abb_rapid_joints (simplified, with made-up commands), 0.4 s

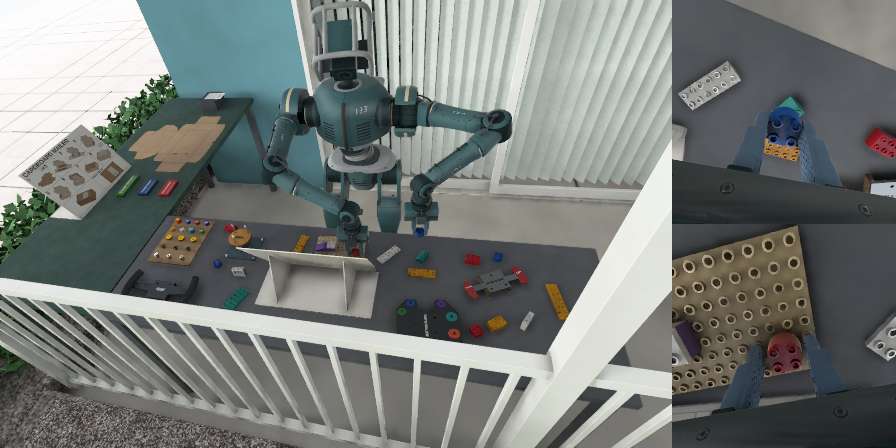R joints 84 0 -114 80 -92 66 -105, 418 56 25, 0 0 -100, -11 99 0, 39. L joints 105 66 -123 121 86 -70 60, 371 289 117, 0 -1 -100, -12 99 -1, 30. Torso joints 404. Base. Camera 1312 329 1129, -66 -24 -71, -22 97 -13
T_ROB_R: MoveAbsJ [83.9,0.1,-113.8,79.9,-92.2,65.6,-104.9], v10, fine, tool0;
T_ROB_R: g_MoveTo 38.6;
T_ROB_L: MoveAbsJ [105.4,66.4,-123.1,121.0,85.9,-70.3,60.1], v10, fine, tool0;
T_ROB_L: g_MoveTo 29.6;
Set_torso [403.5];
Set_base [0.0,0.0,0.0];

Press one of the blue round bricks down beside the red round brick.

T_ROB_R: MoveAbsJ [84.9,0.3,-113.2,80.7,-91.6,66.4,-104.8], v10, fine, tool0;
T_ROB_L: MoveAbsJ [105.4,66.4,-123.1,120.9,85.8,-70.2,60.1], v10, fine, tool0;
T_ROB_L: g_MoveTo 0.5;
Set_base [0.1,0.0,0.0];
